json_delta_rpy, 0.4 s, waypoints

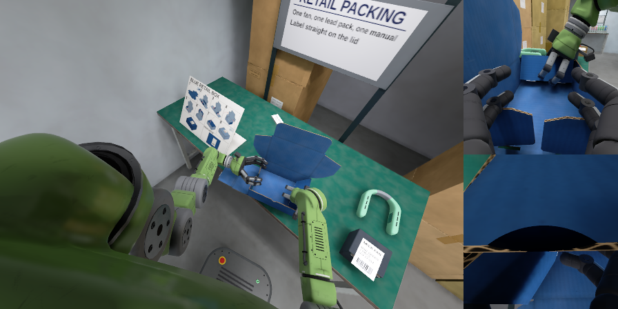R 505 -112 29, 47 0 -88, 1 100 0, 48, tips 19 -32 131, 18 32 131, -18 31 131, -18 -32 130. L 503 80 106, 9 -100 0, -100 -9 -1, 74, tips 18 45 147, 18 -45 147, -18 -45 147, -18 46 147. Base. Camera 92 31 793, 52 26 -81, 44 -90 0

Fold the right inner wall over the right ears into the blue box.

{"right": {"position": {"x": 1.7, "y": -4.9, "z": -3.7}, "rotation": {"roll": -0.1, "pitch": 0.1, "yaw": 0.0}, "grip": 0.39, "thumb": {"thumb_x": 0.0, "thumb_y": -0.2, "thumb_z": 0.6}, "index": {"index_x": 0.0, "index_y": -0.3, "index_z": 0.7}, "middle": {"middle_x": 0.0, "middle_y": -8.3, "middle_z": 0.1}, "ring": {"ring_x": 0.0, "ring_y": 0.6, "ring_z": 0.5}}, "left": {"position": {"x": -6.5, "y": -1.8, "z": -13.4}, "rotation": {"roll": -1.0, "pitch": 0.2, "yaw": -0.4}, "thumb": {"thumb_x": 0.0, "thumb_y": -0.1, "thumb_z": 0.0}, "index": {"index_x": 0.0, "index_y": -0.9, "index_z": 0.0}, "middle": {"middle_x": 0.0, "middle_y": -5.8, "middle_z": -0.8}, "ring": {"ring_x": 0.0, "ring_y": 6.9, "ring_z": -0.8}}}
